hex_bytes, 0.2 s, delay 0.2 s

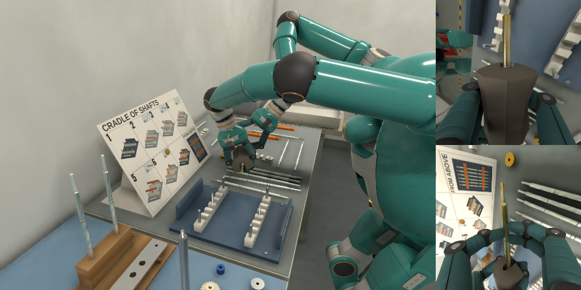R 90 427 889, -61 79 1, 79 61 -8, 3, tips 0 -14 130, 12 6 131, -12 6 131. L 90 452 774, 39 92 -5, -91 40 11, 0, tips 0 3 140, 12 -5 144, -12 -4 143. Base. Camera 554, 0 43 90, 100 -1 0

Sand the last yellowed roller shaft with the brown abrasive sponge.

80480180184780C7F3FFF80080080080080080080080080084D7F780484F8057FCFFF80082D81B8007EC80C8007E1811800800800
